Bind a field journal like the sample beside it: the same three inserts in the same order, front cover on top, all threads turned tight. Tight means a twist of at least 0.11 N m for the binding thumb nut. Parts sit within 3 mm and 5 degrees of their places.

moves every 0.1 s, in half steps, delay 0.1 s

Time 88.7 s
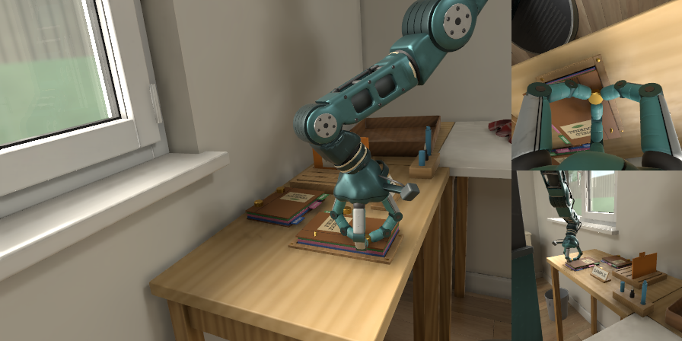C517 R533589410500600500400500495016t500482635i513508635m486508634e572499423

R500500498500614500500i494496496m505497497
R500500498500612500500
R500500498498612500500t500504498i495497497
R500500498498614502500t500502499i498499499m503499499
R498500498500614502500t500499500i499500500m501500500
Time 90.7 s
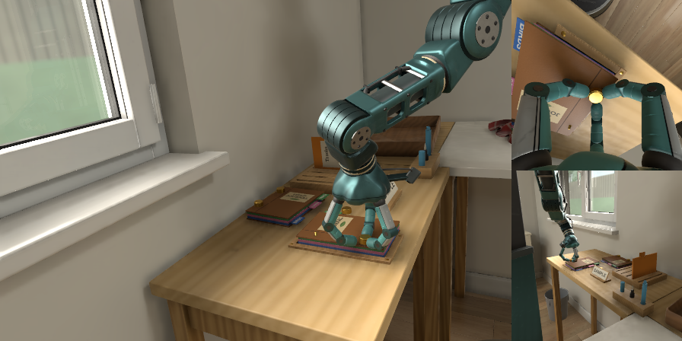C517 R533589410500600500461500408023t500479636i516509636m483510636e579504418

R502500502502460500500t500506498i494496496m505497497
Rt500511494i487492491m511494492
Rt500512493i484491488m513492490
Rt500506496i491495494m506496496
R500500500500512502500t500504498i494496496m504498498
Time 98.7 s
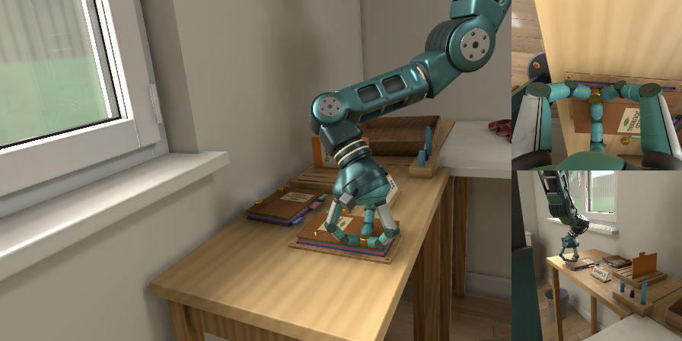C517 R534590410500600500455500589017t500481635i513508635m485508634e585509433

R499500496500512502500t500498500i501501500
R500500498500430500500t500497500i502501500m499500500
R498500500500390500500t500498500
R498502500500382500500m500500499
R500500498502384500500
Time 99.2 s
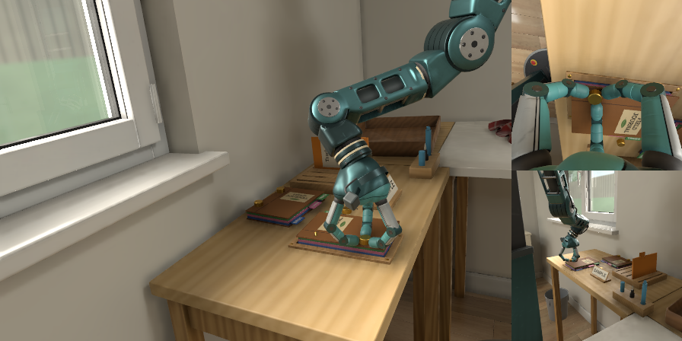C517 R533589410499600500433500574022t500478635i515509635m483510635e585509433

R502498498502384498500
R504498501502384498500
R502498500502386498500
R500500500502386498500
R500500498500386498500t500503502i499500502m500500503
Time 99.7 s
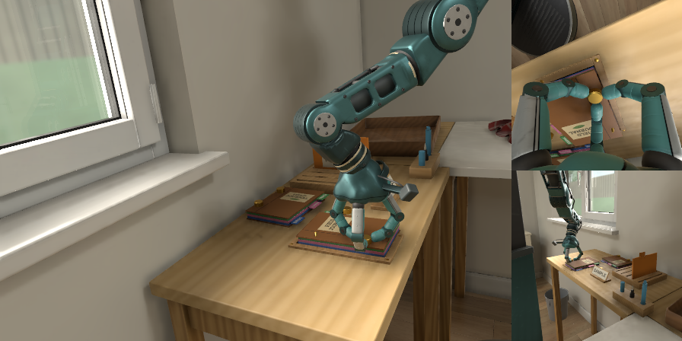C517 R533589410499600500403499478022t500478635i515509635m484509634e572499423

R502500498500386500500t500505502m502499503
R502500500502408500500t500500501i501501501m500500502
R500500500502490500500t500503498i495497496m504498497
R498502500500570500500t500506495i490494492m508495493
R496502501500608500500t500505497i493496496m505497496
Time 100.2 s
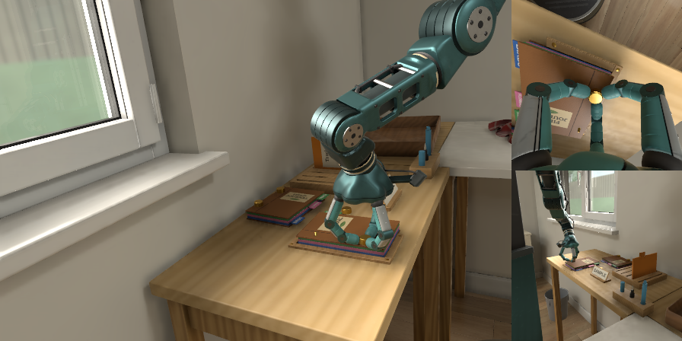C517 R534589410500600500429500430019t500481636i514508635m485509635e576502418

R498500502500614500500
R500498502500614502500i495497497
R500500500498614500500t500505497i494497496m505497496
R500500500498614500500
R500500500498614500500t500504498i495497497m505497497
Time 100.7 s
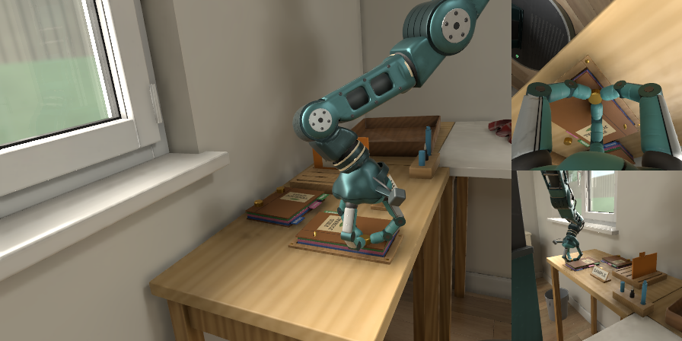C517 R533589410500600500403500526017t500482635i513507634m485508634e573501426

R500500500498614500500
R500500498500614500500t500503498i497498498m503498498
R500500498500614500500t500501499i499499499m501499499
R501500496498592502500t500499500i501500500m500500499
R500500498500512502500t500498500i501501500m500500499
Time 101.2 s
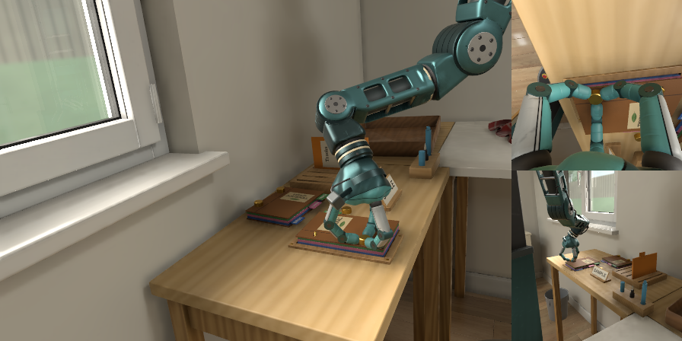C517 R533589410500600500473500596018t500482635i513508635m484509635e589511434

R500500498500430500500t500498500i502501500m500500499
R498502498502392500500t500498500i502501500m499501500
R498502500500384500500
R500500500500384498500
R504498501502384498500
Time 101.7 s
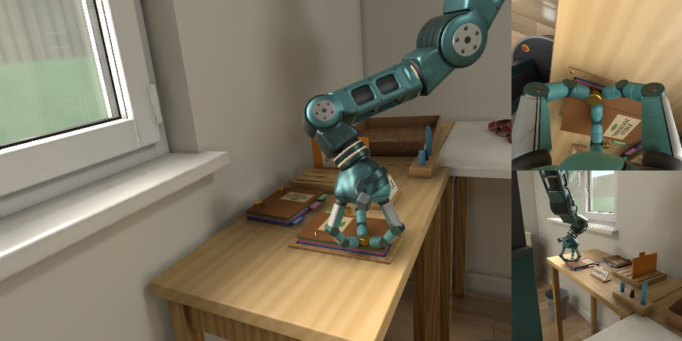C517 R533590410499600499419499558023t500479635i515509635m482510635e581507431

R504498501502386498500
R502498500502386498500m501500500
R500498500500386500500
R500500498500386500500t500500502i499499502m501499502
R502500498502388500500i498499502m502499502
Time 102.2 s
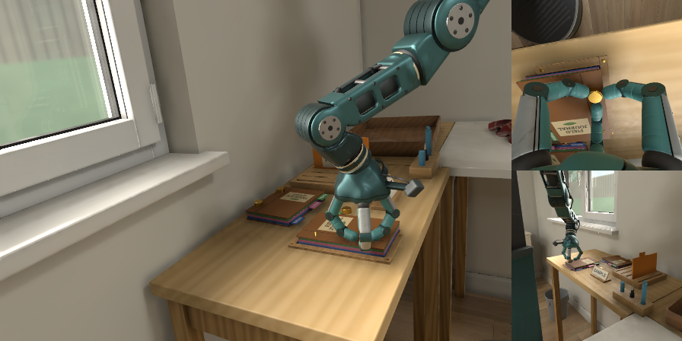C517 R533589410499600499409499458023t500478635i516509635m483510635e572499422

R502500500502398500500t500500501m503498501
R502500500502438500500t500501500i500500499m501500500
Rt500506497i493496495m506497496
Rt500510494i488493490m511494491
R498502502500500500500t500507496i492496495m507496495
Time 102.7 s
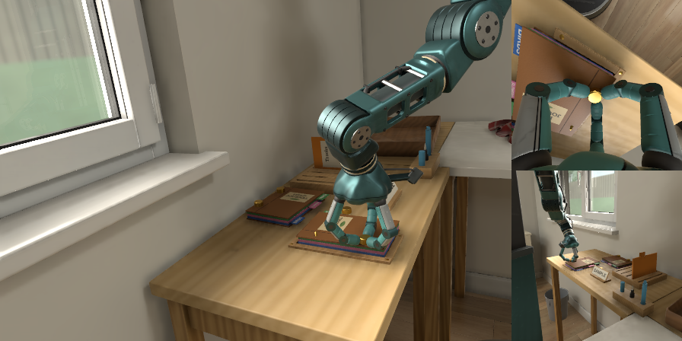C517 R534589410500600500448500414018t500480636i513508635m486508635e579504418

Ri492495494m507496495
Rt500506496
R500500500500512500500t500507496i491495494m508496495
R500500500500552500500
R500500500500592500500
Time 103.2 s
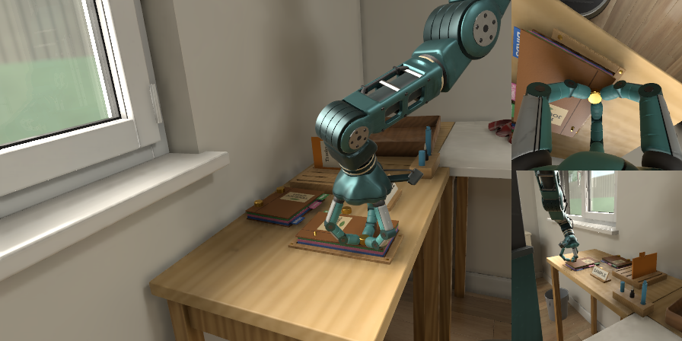C517 R533589410499600500442500419016t500481635i513507635m486508635e579503418

R500500500498610500500t500505497i493496495m506496496
R500500500498612500500
R500500500500614500500
R500500500500614500500i493496496
R502500500498614500500t500506496i492496495m507496495
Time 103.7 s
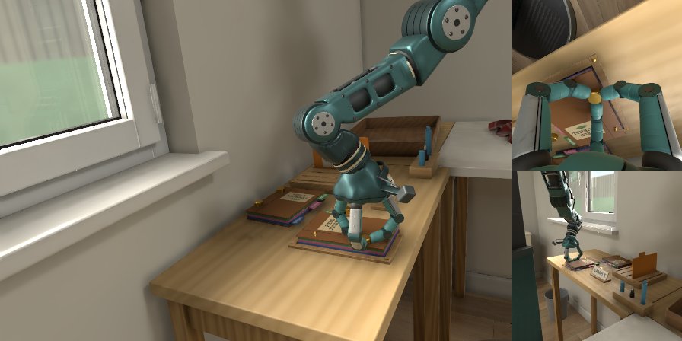C517 R533589410499600501400499505017t500481636i513507635m486508635e572500424

R502500498498614500500t500508496i491495494m509495494
R502500498498614500500t500509495i491495493m511494492
R502500500498614500500t500506497i494497496m508495495
R502500498498614500500t500501499i498499499m503498498
R503500496500594500500t500499500i501500500m500500499
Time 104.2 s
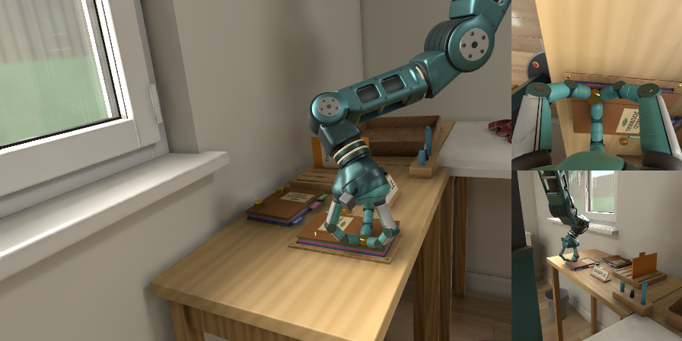C517 R533589410500600500454500589017t500481636i512507634m485509636e585509433

R503502496500514500500t500498499i502501500m500500499
R501502496500432502500t500497500i502501500m499500499
R498502498500392502500t500497500i502501500m499501500
R498502500500386500500t500499500
R500500500502386500500m499501500
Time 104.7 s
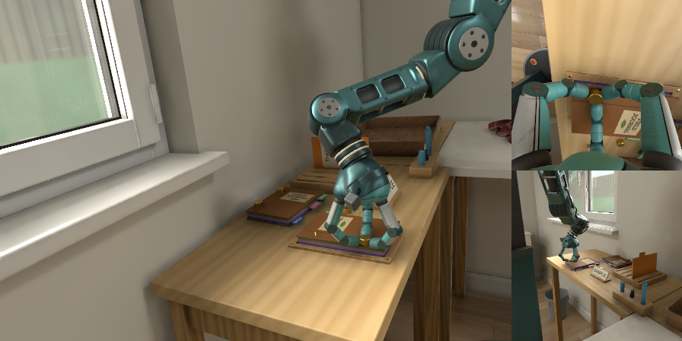C517 R533590410499600500432500574022t500478635i514508635m483510635e584509432

R500498500502384500500t500504501i499499501m499501501
R502498500502384498500t500505501i497499501
R500500498500398498500t500505501
R500500498500438498500t500499501i497498501
Ri496498501
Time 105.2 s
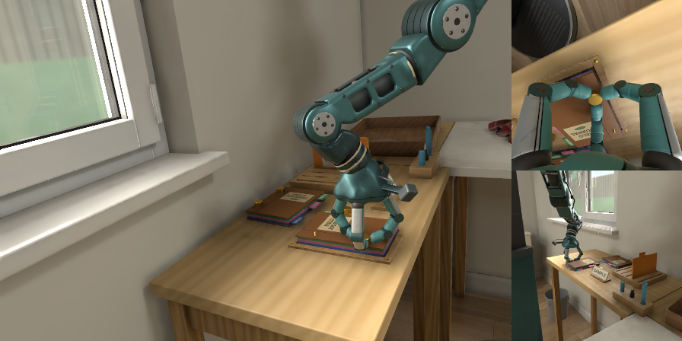C517 R534589410500600499401500485019t500482636i513507636m482510636e571499424

Ri496498500
R500500502500500500500t500501500i499500499m501500500
Rt500507496i494496494m507496495
Rt500512493i488493489m513492491
R500500502500512500500t500513491i484491486m516491488
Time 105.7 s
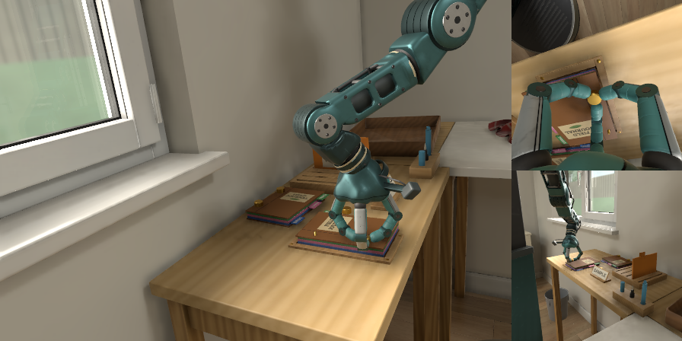C517 R534589410500600500402500481017t500482636i511506636m483510635e571499422

R498500502500552500500t500510494i487492490m512493492
R498500502500592502500t500508495i490494492m510494494
R500500502500610500500t500509494i488493491m512493493
R502500502500614500500t500511493i487492489m513492491
R502500500498616500500t500512492i486492488m515491489
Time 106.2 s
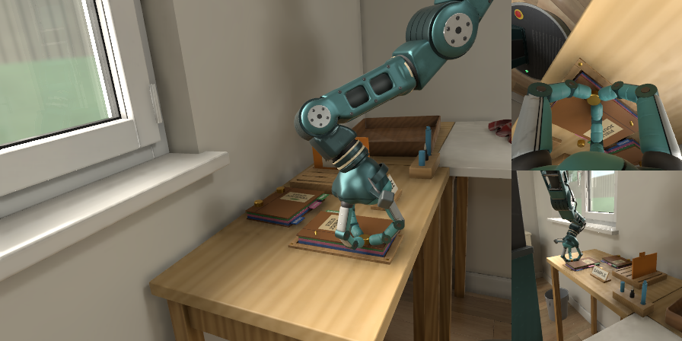C517 R533589410500600501410499544016t500482636i510506636m483510636e575502428

R504500501498618502500
R504500499498616502500
R507502497498606500500t500513491i488493489
R507500495498566500500
R507500495498526500500
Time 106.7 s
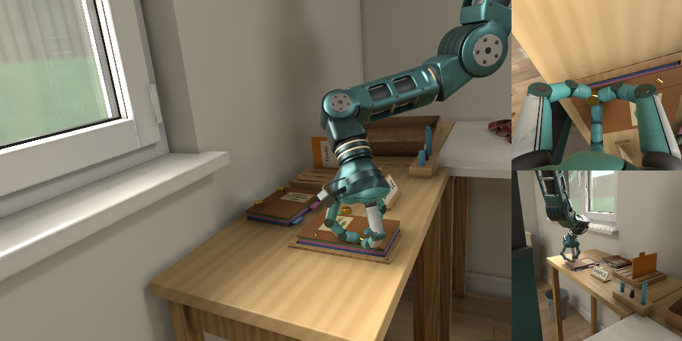C517 R533589411500600501486499599016t500482636i509505635m482510636e592512434

Ri488493490m516490487
hold
R502500498500500500500
hold
hold
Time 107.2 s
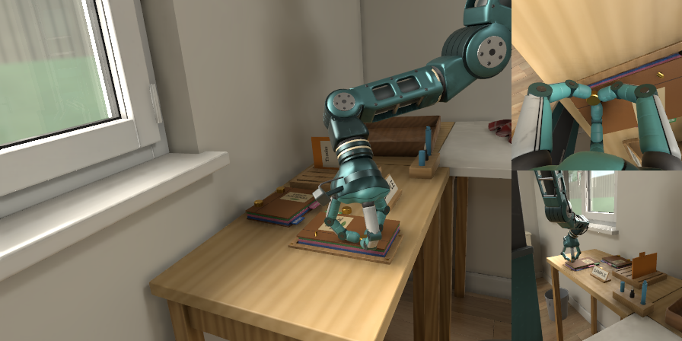C517 R533589411500600500490500600016t500482636i509505635m482510636e594513435

hold
R500500500500500500500
hold
Ri488493491m516489487
Rm516489487
Rt500511491i489494492m515490488
Rt500505497i495497497m507495496
Rt500499500i499500500m500500501
Ri501500500m499501500
Rt500498500i502501500m498501500
Rt500498500i502501500m498501500
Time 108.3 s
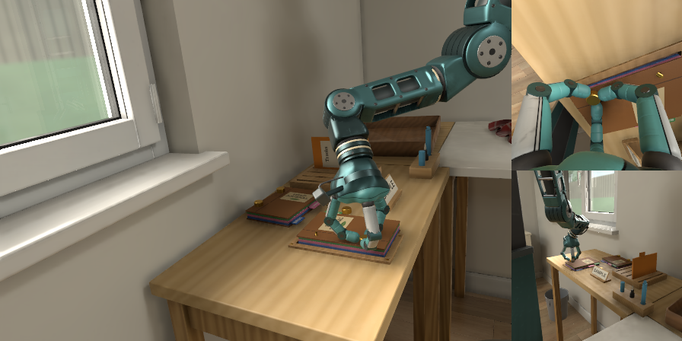C517 R533589411500600501490499599019t500480637i510506635m481511637e594513435

Rt500496500i504502500m496502500
hold
Rm498501500
Rm500500499
Ri502501500m502499500
Ri503502501
Ri503502500m502499500
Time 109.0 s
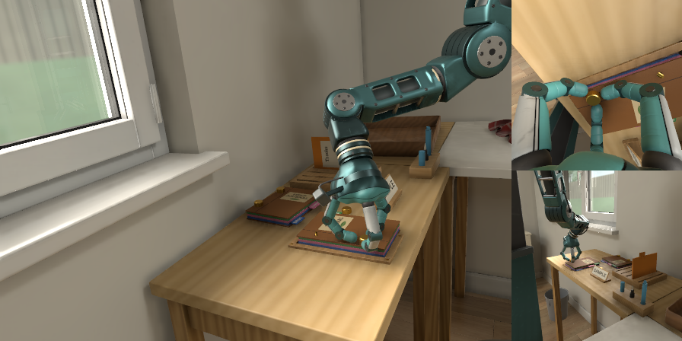C517 R533589411500600501490500600027t500476637i514508635m479512636e594513435

hold
hold
R503488496500502500500
R505474495
R507464497t500501500i502501501
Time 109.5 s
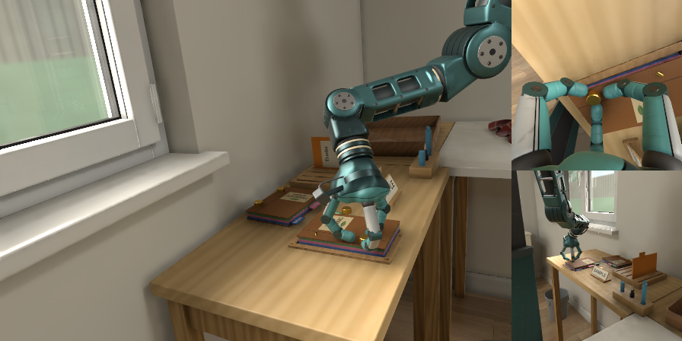C517 R533588411500600501491500600028t500476637i517510635m480511636e594513435

R504456501t500499500i504502501m498501500
R501438504498504500500
R500428510498512500500
R502448533500532500500
R504480554500552500500
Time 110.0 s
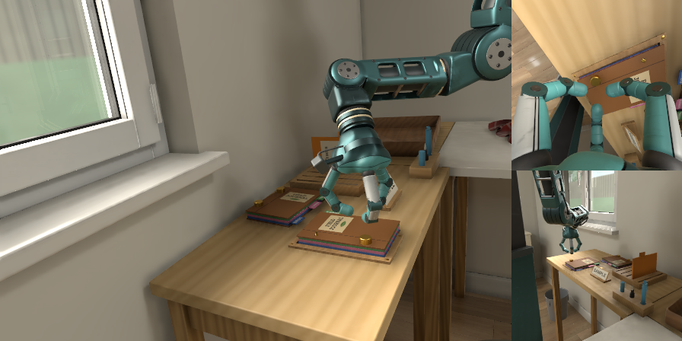C517 R534574411500600500495500600032t500475637i521512636m479512636e598515435

R506502564500562500500
R506508566500564500500
R506508566500564500500
R506508566500564500500
R504508566502564500500
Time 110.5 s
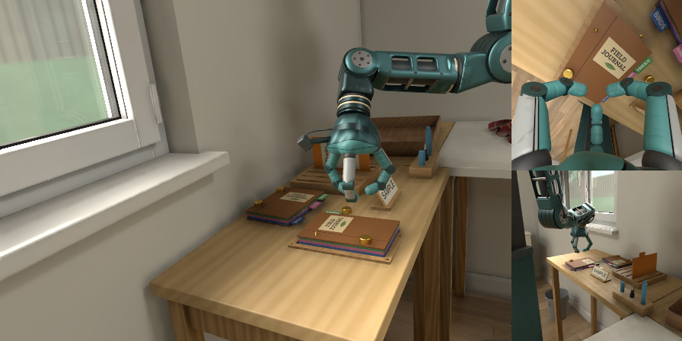C517 R535573427500600499547501588033t500475637i521512636m478512636e609517439

R506508566502564500500
R506508566500562500500
R506508566500562500500
R504508564502564500500
R505510562502562500500
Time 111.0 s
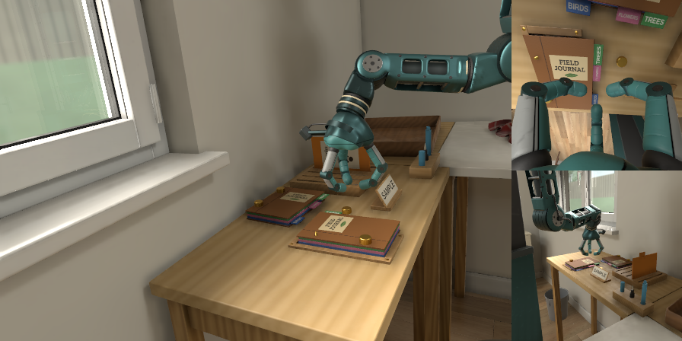C517 R537575445500600499588501547033t500475637i521512636m478512636e617518439

R505520552500552500500
R505532540500538500500
R502536521502520500500
R501536506
R500522500
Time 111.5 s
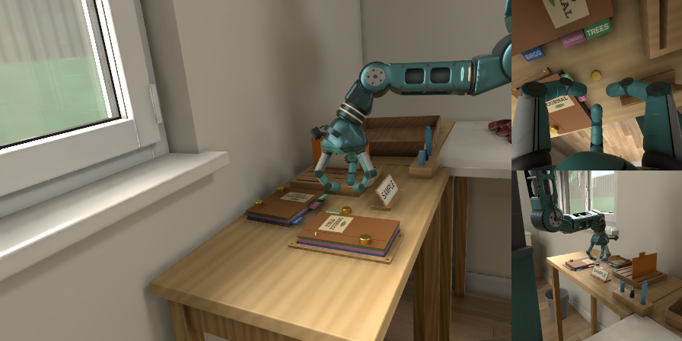C517 R538581457499600499600501508033t500475637i521512636m478512636e618518439

hold
R500500500500500500500
hold
R500504500
R498518502
R495534505500498498500
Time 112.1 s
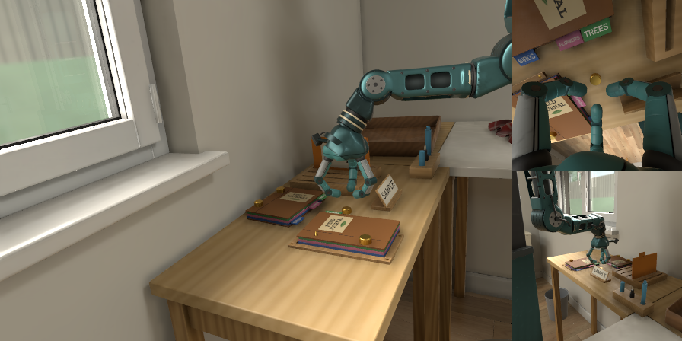C517 R538584457499600499600501507033t500475637i521512636m478512636e618518440

R493538505
R493534503
R498530502502500500500
R502524500
R502514500
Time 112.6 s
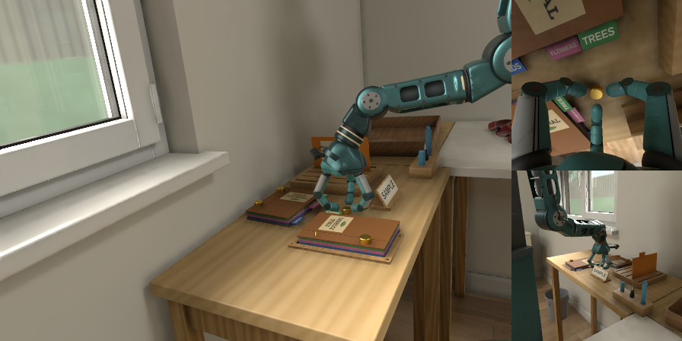C517 R536593458500600500600500508033t500475637i521512636m478512636e615518441

R500504500
hold
Rt500504500i498499500m502499500
Rt500506500i496498500m504498500
hold
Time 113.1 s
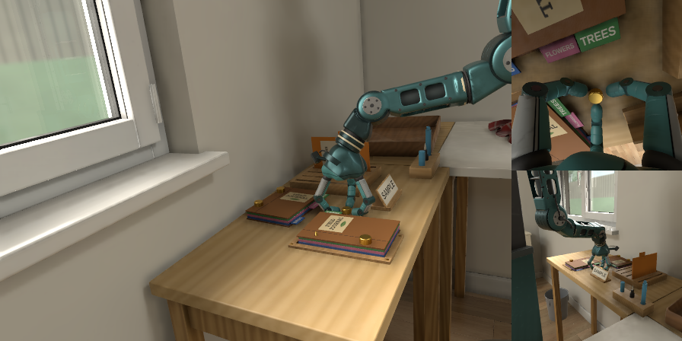C517 R536595458500600500600500508030t500477637i520512636m479512636e614518441

Rt500504500i496498500m504498500
Rt500503500i496498500m504498500
Rt500503500i496498500m504498500
Rt500503500i496498500m504498500
Rt500500499i498499499m502499499
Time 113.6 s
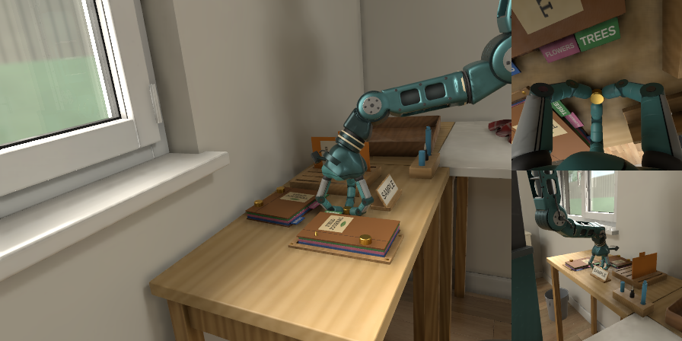C517 R536595458500600500600500508019t500483637i515509637m484509637e614518441

Rt500503497i495497496m506497496
Rt500506495i491495493m509495493
Ri490494493m510494493
Ri491495494m509495494
hold
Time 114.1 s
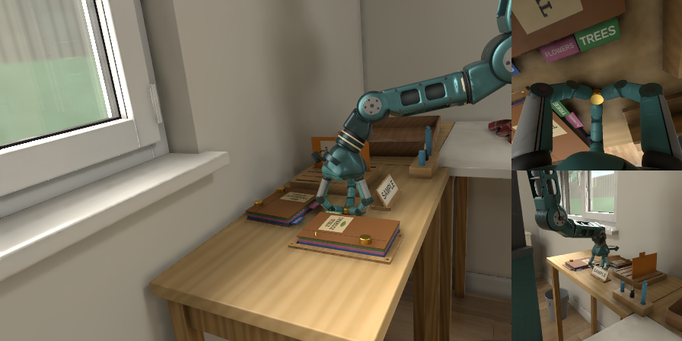C517 R537595458500600500600500508016t500484635i514508635m485509636e614518441

hold
R498488500
R498476500
R500470500
R500466500
R500456500
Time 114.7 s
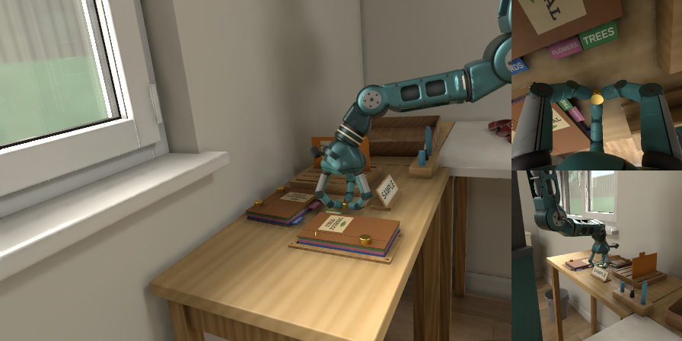C517 R536591458500600500600500508016t500484635i514508635m485509636e615518440

R500448500
R500454500
R500464500
R500480500
hold
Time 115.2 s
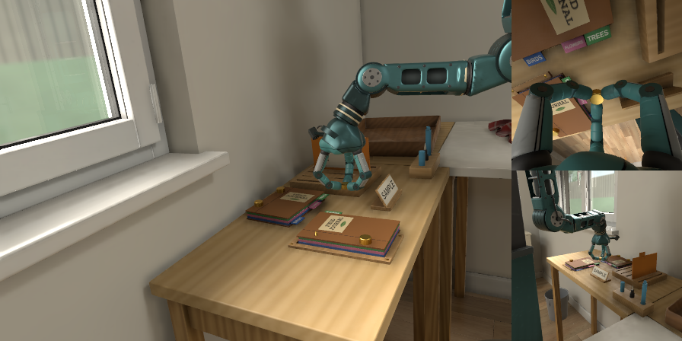C517 R536579458500600500600500508016t500484635i514508635m485509636e617518440

hold
Rt500505497
Rt500498504i498499503m502498503
Rt500479515i518510516m482510516
Rt500458520i537521519m462522519
Rt500444513i550529513m450529513
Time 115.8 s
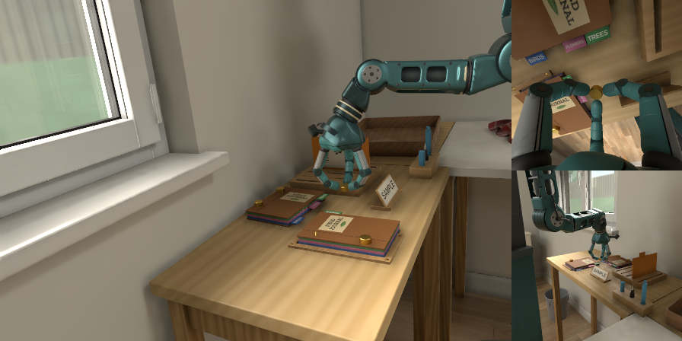C517 R536579458500600500600500508034t500473645i521512646m478513646e617518440

Rt500454503i540523503m460523503
Rt500472497
Rt500487497i514508497m487507497
hold
Rt500497499i505503499
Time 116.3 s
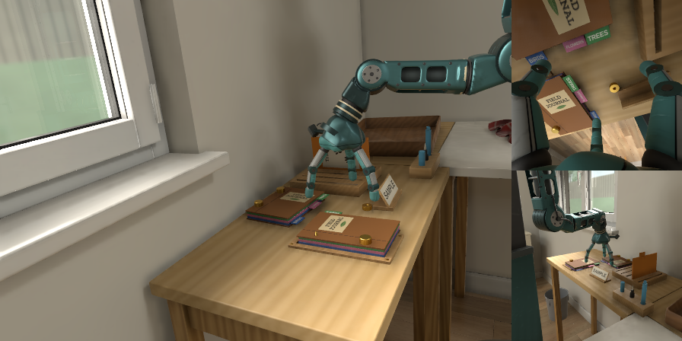C517 R536579458500600500600500508147t500417653i570541653m430541653e617518440

Rt500498500
R498500500500498500500t500506501i497498500m502499500
R493496493500486500500t500508501i495497500m504498500
R489492484498474500500t500506500
R484490475500460500500t500503500i496498500m503498500
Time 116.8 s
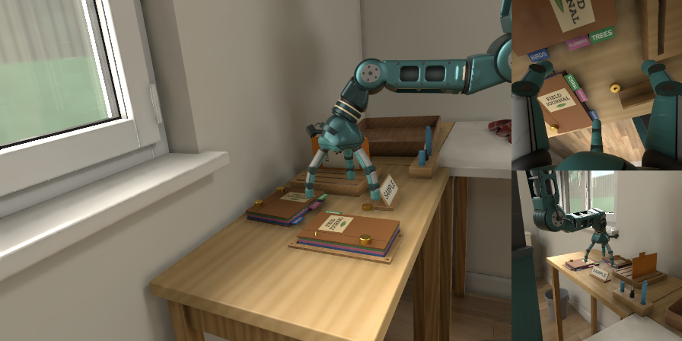C517 R535578457500600500599500515143t500422653i569540653m430540653e616518440

R480488468500448500500i496498500m503498500
R476486465500444500500t500502500i496498500m503498500
R476486465498442500500t500502500i496498500m503498500
R478486465498442500500t500503500i496498500m503498500
R478484465500442500500i496498500m503498500
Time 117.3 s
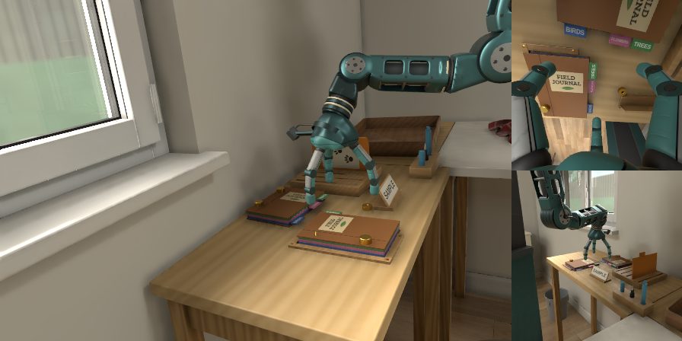C517 R530575448500600500581500559132t500425653i563537653m435538653e609517442

R476484465500442500500t500503500i496498500m503498500
R476486465498442500500i496498500
R476486465498444500500t500503500i496498500m503498500
R476486463498442500500t500503500i496498500
R478486465500442500500t500503500i496498500m503498500
